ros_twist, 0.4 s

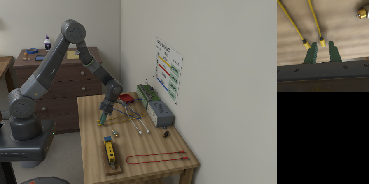R 439 118 32, -34 -8 -94, 14 -99 4, 26. Base. Camera 533 -1015 815, 9 88 -46, 100 -8 4

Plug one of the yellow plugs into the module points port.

twist: {linear: {x: -0.012, y: -0.003, z: -0.038}, angular: {x: -0.01, y: 0.04, z: 0.00}}
gripper: {position: 0.026}
cmd_vel: {linear: {x: 0.000, y: 0.000}, angular: {z: 0.000}}
